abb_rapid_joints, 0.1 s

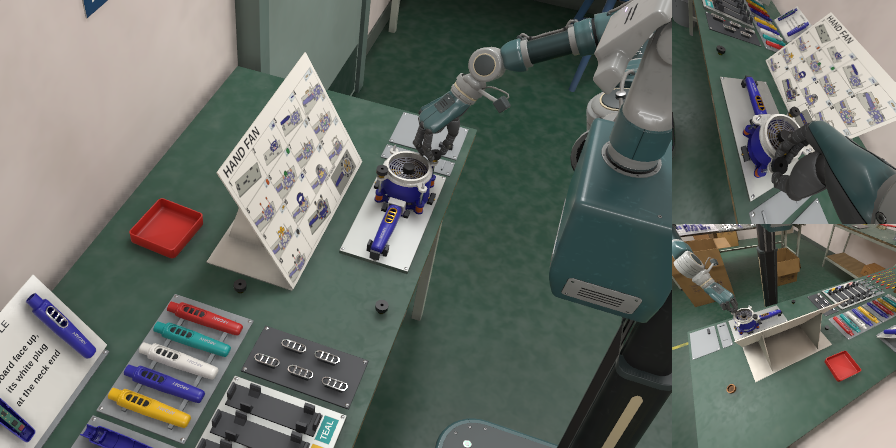R joints 74 98 -103 105 116 -36 -54, 376 -409 859, -4 -2 -100, 75 66 -4, 18, tips 14 30 124, 24 62 126, 5 63 125, -10 43 56, -22 42 51. Torso joints 709. Base. Camera 184 906 1963, 21 -66 -72, -94 -35 5
MoveAbsJ [73.7,97.7,-102.6,105.3,115.5,-36.0,-53.7], vmax, fine, tool0;
g_MoveTo 17.7;
Set_thumb [14.4,29.6,124.4];
Set_index [23.6,62.0,125.8];
Set_middle [5.5,62.5,125.0];
Set_ring [-10.1,43.3,55.8];
Set_little [-21.9,42.0,50.8];
Set_torso [709.5];
Set_base [0.0,0.0,0.0];

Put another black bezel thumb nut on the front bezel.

MoveAbsJ [73.8,100.4,-104.2,111.3,95.7,-27.6,-23.9], vmax, fine, tool0;
g_MoveTo 2.6;
Set_thumb [16.8,43.7,120.3];
Set_index [22.5,53.9,123.6];
Set_middle [5.8,56.2,122.5];
Set_ring [-10.4,42.7,56.0];
Set_little [-21.5,41.9,51.0];
Set_base [0.0,-0.2,0.0];
